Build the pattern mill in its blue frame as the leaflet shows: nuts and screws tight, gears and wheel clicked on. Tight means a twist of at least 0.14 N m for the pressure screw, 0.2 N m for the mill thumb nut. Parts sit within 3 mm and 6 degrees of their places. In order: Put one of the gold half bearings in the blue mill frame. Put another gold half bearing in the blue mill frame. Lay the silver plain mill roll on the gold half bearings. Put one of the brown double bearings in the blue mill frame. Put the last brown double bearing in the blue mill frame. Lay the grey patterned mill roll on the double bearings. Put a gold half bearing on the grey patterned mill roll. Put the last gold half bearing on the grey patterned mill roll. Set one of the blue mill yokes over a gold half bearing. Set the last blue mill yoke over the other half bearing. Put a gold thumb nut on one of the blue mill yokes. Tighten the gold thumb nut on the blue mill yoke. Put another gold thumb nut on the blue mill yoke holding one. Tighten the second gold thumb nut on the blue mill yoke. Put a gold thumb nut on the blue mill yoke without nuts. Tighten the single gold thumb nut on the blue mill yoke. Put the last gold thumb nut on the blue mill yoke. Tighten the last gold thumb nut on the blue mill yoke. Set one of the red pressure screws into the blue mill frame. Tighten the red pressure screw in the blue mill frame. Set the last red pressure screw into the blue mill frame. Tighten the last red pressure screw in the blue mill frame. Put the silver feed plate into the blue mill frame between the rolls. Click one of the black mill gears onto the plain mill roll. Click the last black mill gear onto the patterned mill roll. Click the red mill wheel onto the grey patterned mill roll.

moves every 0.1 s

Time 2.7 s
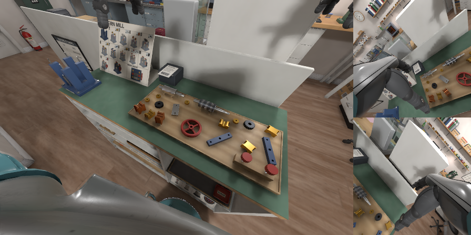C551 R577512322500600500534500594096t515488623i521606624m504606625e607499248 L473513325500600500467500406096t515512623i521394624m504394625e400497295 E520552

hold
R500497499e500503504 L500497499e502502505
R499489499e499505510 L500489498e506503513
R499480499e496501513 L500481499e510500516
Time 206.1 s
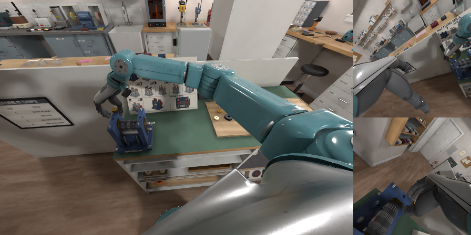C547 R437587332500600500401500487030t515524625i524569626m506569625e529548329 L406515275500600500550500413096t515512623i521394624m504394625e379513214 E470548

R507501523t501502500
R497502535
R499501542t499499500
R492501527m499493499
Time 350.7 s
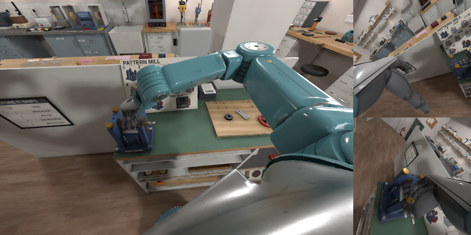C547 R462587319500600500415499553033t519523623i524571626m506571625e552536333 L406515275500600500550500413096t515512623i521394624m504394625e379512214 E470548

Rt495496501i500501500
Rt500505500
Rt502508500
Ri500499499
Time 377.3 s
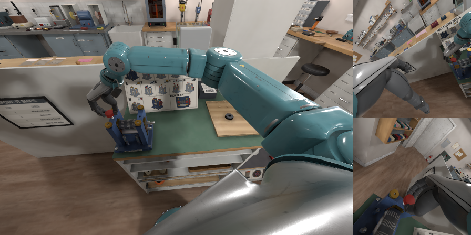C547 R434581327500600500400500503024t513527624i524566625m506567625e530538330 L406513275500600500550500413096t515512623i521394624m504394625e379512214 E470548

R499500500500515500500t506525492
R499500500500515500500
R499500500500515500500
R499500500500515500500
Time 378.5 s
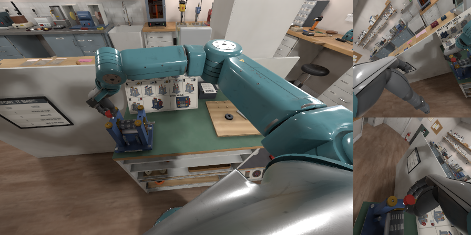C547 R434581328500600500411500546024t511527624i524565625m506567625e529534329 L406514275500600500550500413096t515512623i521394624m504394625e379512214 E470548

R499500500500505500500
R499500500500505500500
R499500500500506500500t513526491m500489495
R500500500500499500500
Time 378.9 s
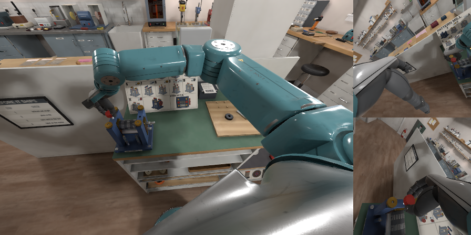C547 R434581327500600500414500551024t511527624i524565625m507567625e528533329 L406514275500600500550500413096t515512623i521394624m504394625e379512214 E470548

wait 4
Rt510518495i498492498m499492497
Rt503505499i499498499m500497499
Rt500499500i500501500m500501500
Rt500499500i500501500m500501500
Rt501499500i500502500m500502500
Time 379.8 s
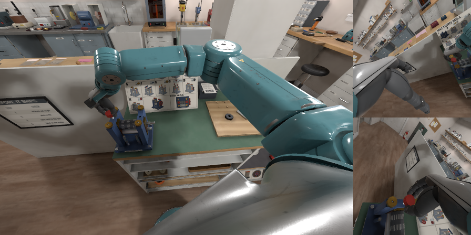C547 R434581327500600500412500548028t511525624i524567625m506568625e528534329 L406514275500600500550500413096t515512623i521394624m504394625e379512214 E470548

Rt501498500i500503500m500502500
Rt502494500i500506500m500506500
Rt503494500
Rt503497500m500503500
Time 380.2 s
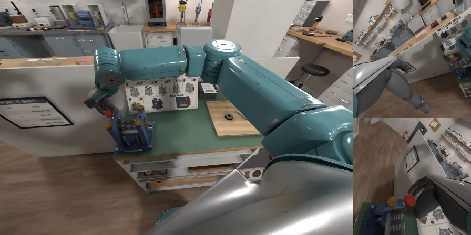C547 R434581327500600500413500548039t513519624i524573625m507574625e528534329 L406514275500600500550500413096t515512623i521394624m504394625e379512214 E470548

hold
hold
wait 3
R500490500
R500480500
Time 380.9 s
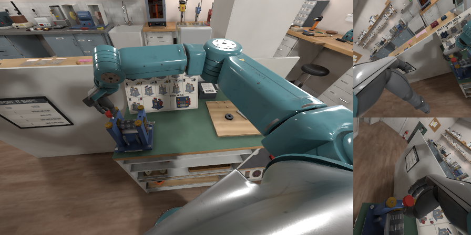C548 R434579327500600500413500549040t515519624i524574625m507574625e528533329 L406514275500600500550500413096t515512623i521394624m504394625e379512214 E470548

R500475500
R500478500
R500486500
hold
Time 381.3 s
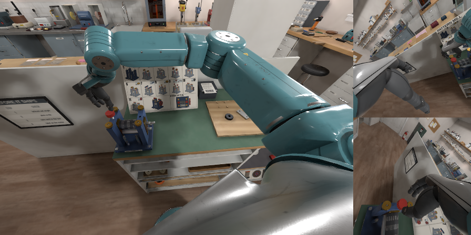C547 R434571327500600500413500549040t515519624i524574625m507574625e528529328 L406514275500600500550500413096t515512623i521394624m504394625e379512214 E470548

hold
hold
B498496500
B493485501
R501500500 B486471501
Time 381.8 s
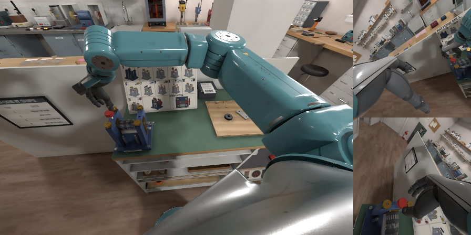C547 R435571327500600500413500549040t515519624i524574625m507574625e529529328 L406514275501600500550500413096t515512623i521394624m504394625e380512214 E470548

B482461501
B482461501
B487471501
B494487501
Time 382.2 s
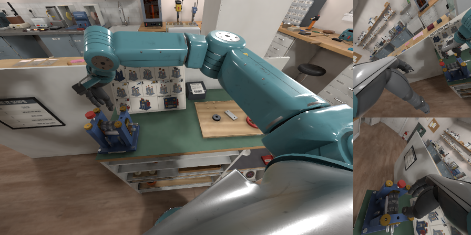C548 R434571327499600500413500549040t515519624i524574625m507574625e527529328 L406513275500600500550500413096t515512623i521394624m504394625e378512214 E470548

hold
hold
hold
hold
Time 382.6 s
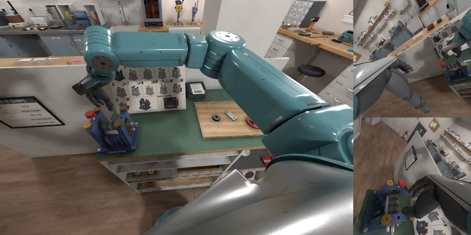C547 R434571327500600500413500549040t515519624i524574625m507574625e528529328 L406514275500600500550500413096t515512623i521394624m504394625e379512214 E470548

hold
hold
R501485500t500499500i500502500m500501500
R508471501
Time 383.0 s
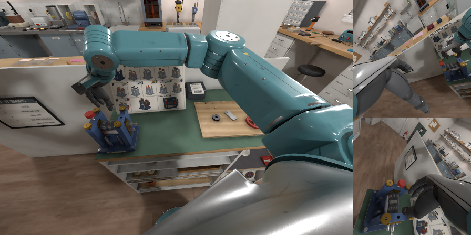C547 R435569327500600499413500549040t515519624i524574625m507574625e528528328 L406514275500600500550500413096t515512623i521394624m504394625e379512214 E470548

R530473503
R552485504
R565496506e562500510
R569504506e568502505
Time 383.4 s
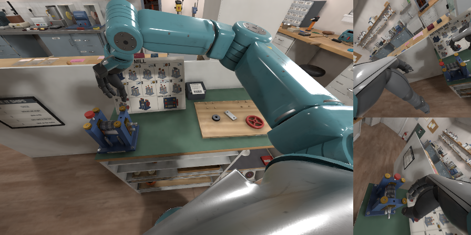C548 R453562329499600500413499549042t515519624i524576625m507575625e545526331 L406514275500600500550500413096t515512623i521394624m504394625e379512214 E470548

R569509506
R569511505
R569512505
R570512506
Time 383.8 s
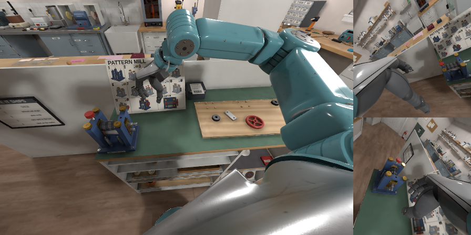C547 R481566331499600500413499549042t515519624i524576625m507575625e575530329 L406514275500600500550500413096t515512623i521394624m504394625e379512214 E470548

R569512506
R569512505
R569513505
R569512506
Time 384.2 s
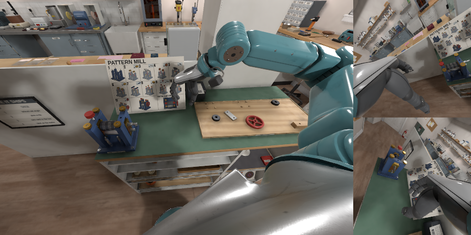C547 R510571334499600500413499548042t515519624i524576625m507575625e603535313 L406514275500600500550500413096t515512623i521394624m504394625e379512214 E470548

R568512506
R568512505500501499500
R568512506500506499500e534505440
R568512506499512499500e526507441
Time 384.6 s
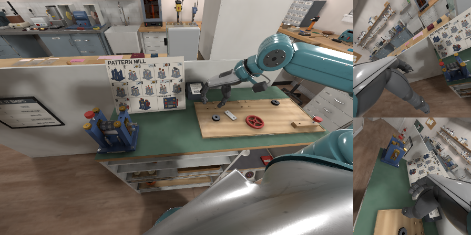C547 R539576336499600500414499551042t515519624i524576625m507575625e621537288 L406514275500600500550500413096t515512623i521394624m504394625e379512214 E470548

R568511506499520499500e519506443
R568512505500527499500e514503442
R568511506500531499500e509503447
R568512505500531499500e504502454
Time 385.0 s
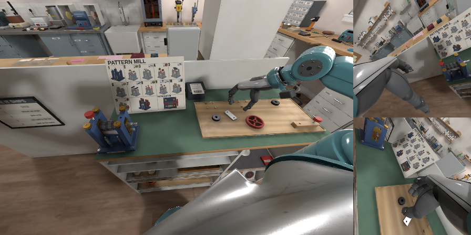C547 R567580339499600500438500578042t515519624i524576625m507575625e628539264 L406514275500600500550500413096t515512623i521394624m504394625e379512214 E470548

R567511506500531499500e501501462
R568511506500531499500e499499469
R568511506500531500500e498500476
R568511506500532500500e498500482
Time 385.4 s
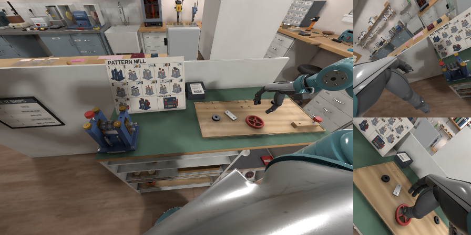C547 R596585341499600499478500597042t515519624i524576625m507575625e628540250 L406514275500600500550500413096t515512623i521394624m504394625e379512214 E470548

R568511506500532499500e499500488
R568511506500531499500e499500496
R567511506501531499500e500501501
R566511507501531499500e501502506
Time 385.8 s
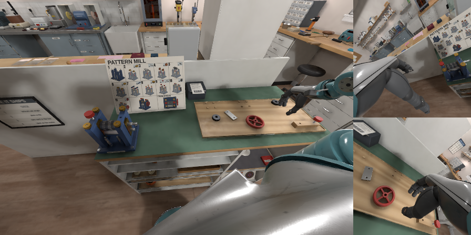C547 R625590343499600499523501597042t515519624i524576625m507575625e627540247 L406513275500600500550500413096t515512623i521394624m504394625e379512214 E470548

R563510507500529499500e502501513
R556510506500526499500e501503514
R542507505500520499500
R528505504500513499500
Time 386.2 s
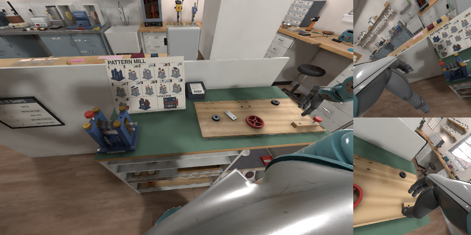C547 R648594345499600499557501582042t515519624i524576625m507575625e628540252 L406513275500600500550500413096t515512623i521394624m504394625e379512214 E470548

R517502503501508499500
R514502501500505499500
R526504503500503499500
R543508505
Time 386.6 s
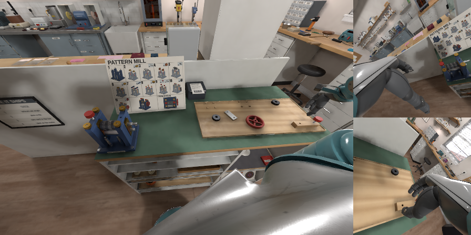C547 R657595346500600500564501577042t515519624i524576625m507575625e628540255 L406513275500600500550500413096t515512623i521394624m504394625e379512214 E470548

R554510506
R556511505
R545511504
R531510503
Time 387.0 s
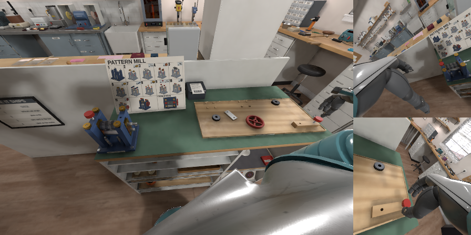C547 R678600347499600500564501577042t515519624i524576625m507575625e627543266 L406513275500600500550500413096t515512623i521394624m504394625e379512214 E470548

R518509502
R509507501
R503504501
R501502500
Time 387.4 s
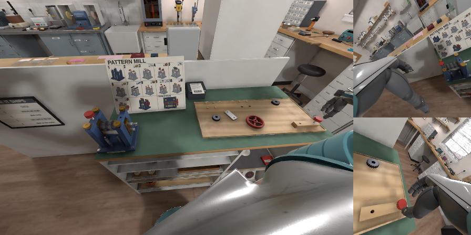C547 R683602348500600500564500577042t515519624i524576625m507575625e626545271 L406513275500600500550500413096t515512623i521394624m504394625e379512214 E470548

hold
hold
hold
R500509500
R500518500
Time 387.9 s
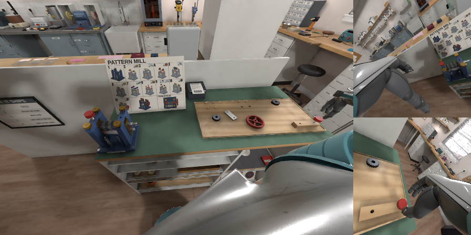C547 R683604348500600500564500577042t515519624i524576625m507575625e626545271 L406513275500600500550500413096t515512623i521394624m504394625e379512214 E470548

R500520500
R500517500
R500513500
R500509500
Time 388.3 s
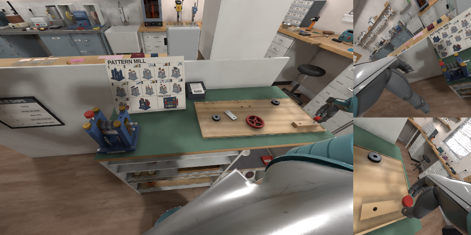C547 R683611348500600500564500577042t515519624i524576625m507575625e626548273 L406513275500600500550500413096t515512623i521394624m504394625e379512214 E470548

hold
hold
hold
Rt500505500i500495500m500495500
hold
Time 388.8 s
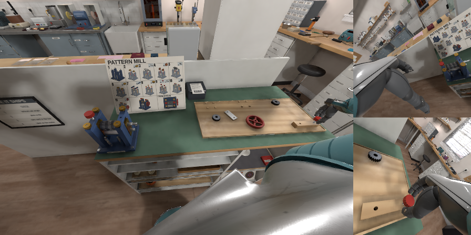C547 R683612348500600500564500577040t515520624i524574625m507574625e626548273 L406513275500600500550500413096t515512623i521394624m504394625e379512214 E470548

Rt500505500i500495500m500495500
Rt500504500i500495500m500495500
Rt500504500i500495500m500495500
Rt500504500i500495500m500495500
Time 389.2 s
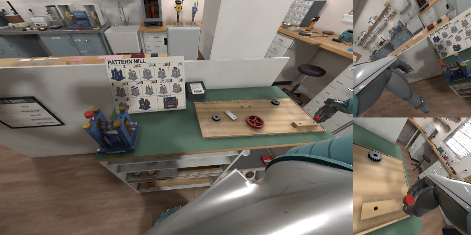C547 R683612348500600500564500577028t515525624i524568625m507568626e626548273 L406513275500600500550500413096t515512623i521394624m504394625e379512214 E470548

Rt501500500i500499500m500499500
Rt501506498i499498499m500497498
Rt501513497i499495499m500495498
Rt501517496i499493498m499493497
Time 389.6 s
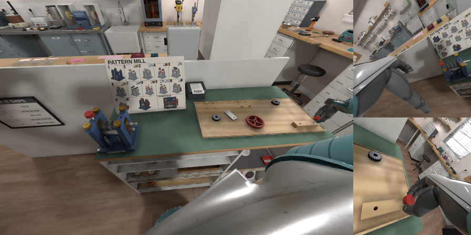C547 R683612348500600500564500577026t515526624i524567625m507566625e626548273 L406513275500600500550500413096t515512623i521394624m504394625e379512214 E470548

Rt501515496
Rt501515496i499492498m500492497
hold
hold
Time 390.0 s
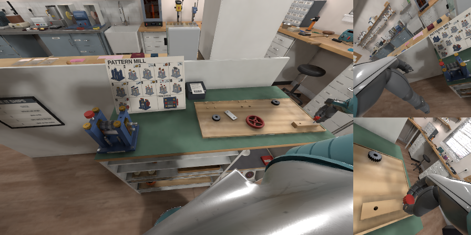C547 R683612348500600500564500577025t515527624i524566625m507566625e626548273 L406513275500600500550500413096t515512623i521394624m504394625e379512214 E470548

R500489500
R499477500
R494460499e505489487
R486449499e504484481
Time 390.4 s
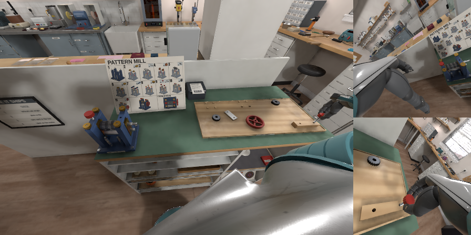C548 R682603348500600500564500577025t515527624i524566625m507566625e627545270 L406513275500600500550500413096t515512623i521394624m504394625e379512214 E470548

R469452497e505483473
R450464496500497500500
R437477495500489500500
R431487495500482501500
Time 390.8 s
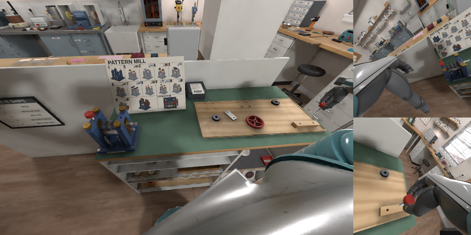C548 R664587346501600500559499581025t515527624i524566625m507566625e628539257 L406514275500600500550500413096t515512623i521394624m504394625e379512214 E470548

R429492494499478501500
R429493494499477501500e499500482
R429493495499477501500e499502486
R429494495499477502500e499502492
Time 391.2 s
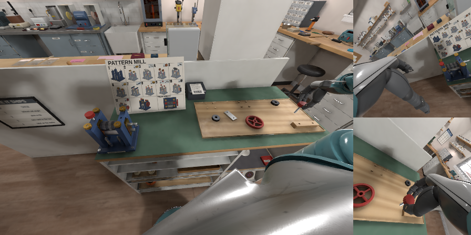C547 R635584344502600500531499595025t515527624i524566625m507566625e627539248 L406514275500600500550500413096t515512623i521394624m504394625e379512214 E470548

R429494494499476502500e499501498
R428493495500476502500e500500501
R428493495500477501500e501499508
R429493494499477501500e502500514
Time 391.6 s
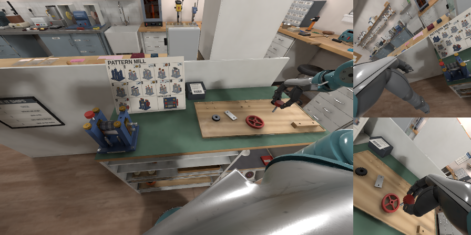C547 R606580342501600501499499600025t515527624i524566625m507566625e627539248 L406514275500600500550500413096t515512623i521394624m504394625e379512214 E470548

R429493494499477501500e502500520
R429493495499476501500e502500527
R429493495499476501500e500500536
R429492495500477502500
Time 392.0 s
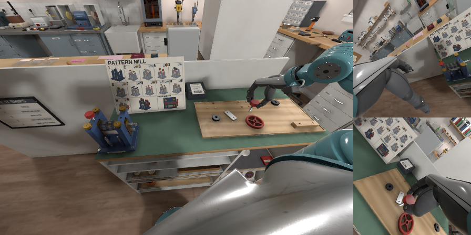C547 R576577340501600500466500594025t515527624i524566625m507566625e628538260 L406514275500600500550500413096t515512623i521394624m504394625e379512214 E470548

R429492494500477502500
R430492494499477501500
R430492494499477500500
R431492495500478500500t500515496m499492498
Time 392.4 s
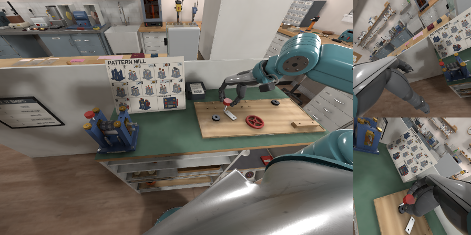C547 R547574337501600500437501578025t515527624i524566625m507566625e624537282 L406514275500600500550500413096t515512623i521394624m504394625e379512214 E470548

R431492495500478501500
R431492494500477501500
R430492494500477501500
R430492494500478501500e450495554
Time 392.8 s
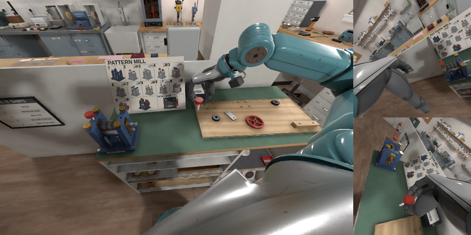C547 R518570335501600500415501553025t515527624i524566625m506566626e608536308 L406514275500600500550500413096t515512623i521394624m504394625e379512214 E470548

R430492495500478501500
R431491495500477501500
R431492494500477501500
R431492495500478501500
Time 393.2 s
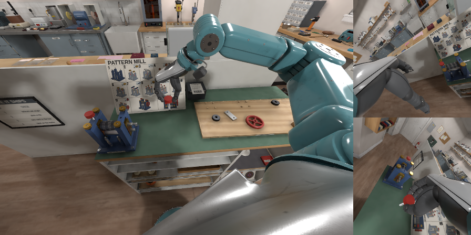C547 R489567332501600499403501523025t515527624i524566625m506566626e583534326 L406514275500600500550500413096t515512623i521394624m504394625e379512214 E470548

R433492495501479501500
R438493495501480501500e436497513
R451495496500484501500e451495506
R466497497500489501500e465497502
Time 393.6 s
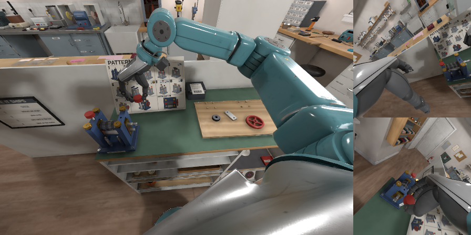C547 R463564330501600500400501495025t515527624i524566625m506566626e557533333 L406514275500600500550500413096t515512623i521394624m504394625e379512214 E470548

R479498499501493501500
R482501499501496501500
R469505498500498500500
R455511497
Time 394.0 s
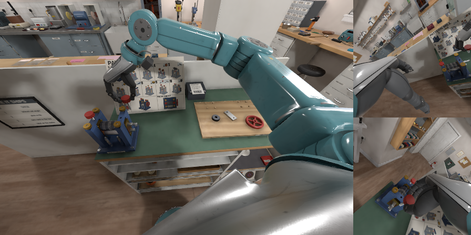C547 R453565330500600500401500488025t515527624i524566625m506566626e545533332 L406514275500600500550500413096t515512623i521394624m504394625e379512214 E470548

R462518497
R480522498
R495519500
R499513500
